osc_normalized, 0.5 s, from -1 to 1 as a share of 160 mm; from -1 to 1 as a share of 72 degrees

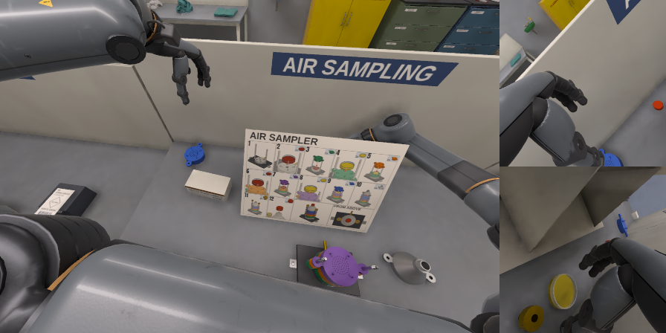R 600 -229 59, 32 14 -94, -40 92 0, 77, tips 16 0 123, 28 93 125, 6 93 125, -13 41 67. L 501 238 355, 1 0 -100, -98 17 -1, 70, tips 16 -3 124, 27 -90 125, 6 -90 125, -13 -40 67. Base. Camera 121 15 591, 57 12 -81, 20 -98 0

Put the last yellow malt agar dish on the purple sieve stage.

[0.008, 0.075, -0.031, 0.000, 0.000, 0.000, -0.61, 0.000, 0.000, 0.000, 0.000, 0.000, 0.000, 0.000, 0.000, 0.000, 0.000, 0.000, 0.000, 0.000, 0.000, 0.000, 0.000, 0.000, 0.000, -0.46, 0.000, 0.000, 0.000, 0.000, 0.000, 0.000, 0.000, 0.000, 0.000, 0.000, 0.000, 0.000, 0.000, 0.000, 0.000]
